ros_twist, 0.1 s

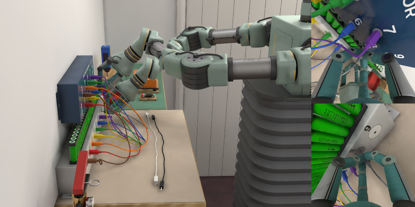R 710 -191 65, 73 9 -68, -67 -9 -73, 3, tips 0 -5 143, 12 4 145, -10 4 145. L 719 -102 202, 72 -8 -69, 69 -7 72, 4, tips 0 6 143, 12 -3 145, -11 -4 145. Base. Camera 549 1194 635, -2 -93 -37, -100 2 0

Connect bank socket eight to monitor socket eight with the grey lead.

right_twist: {linear: {x: 0.021, y: 0.000, z: 0.000}, angular: {x: 0.00, y: 0.00, z: 0.00}}
right_gripper: {position: 0.000}
right_thumb: {thumb_x: 0.000, thumb_y: 0.012, thumb_z: -0.003}
right_index: {index_x: 0.000, index_y: 0.000, index_z: 0.000}
right_middle: {middle_x: 0.000, middle_y: 0.000, middle_z: 0.000}
left_twist: {linear: {x: 0.023, y: 0.003, z: 0.004}, angular: {x: 0.00, y: 0.00, z: 0.00}}
left_gripper: {position: 0.000}
left_thumb: {thumb_x: 0.000, thumb_y: -0.011, thumb_z: -0.007}
left_index: {index_x: -0.011, index_y: 0.006, index_z: -0.010}
left_middle: {middle_x: 0.000, middle_y: 0.000, middle_z: 0.000}
cmd_vel: {linear: {x: -0.003, y: 0.001}, angular: {z: 0.00}}
